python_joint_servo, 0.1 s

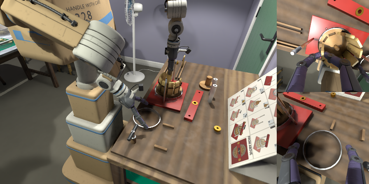R joints 77 5 -137 109 -30 -65 -112, 357 -88 870, 61 21 -77, 32 -95 0, 126, tips 0 -75 146, 0 74 147. L joints 96 14 -122 91 -62 5 -87, 395 185 944, -1 4 -100, 29 -96 -4, 2, tips 0 9 146, 0 -10 147. Torso joints 620. Base. Camera 516 -590 1394, -29 74 -61, 93 36 0
right.servo_j([1.345, 0.094, -2.393, 1.900, -0.532, -1.143, -1.963])
right.gripper.move(0.126)
right.move_thumb(0.000, -0.075, 0.146)
right.move_index(0.000, 0.074, 0.147)
left.servo_j([1.676, 0.251, -2.121, 1.580, -1.083, 0.087, -1.521])
left.gripper.move(0.002)
left.move_thumb(0.000, 0.009, 0.146)
left.move_index(0.000, -0.010, 0.147)
torso.move(0.620)
base.move(0.000, 0.000, 0.000)

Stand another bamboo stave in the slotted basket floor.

left.servo_j([1.665, 0.249, -2.126, 1.573, -1.075, 0.079, -1.526])
left.gripper.move(0.000)
left.move_thumb(0.000, -0.010, 0.136)
left.move_index(0.000, 0.018, 0.131)
